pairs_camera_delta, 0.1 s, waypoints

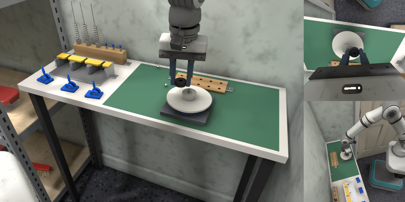R 77 -55 634, 1 79 61, -98 -10 16, 30. Camera 1192, -2 -80 -60

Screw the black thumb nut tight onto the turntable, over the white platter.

position x=+28 y=+1 z=+1 rotation rx=-0.5 ry=-2.3 rz=-2.0 grip=-12
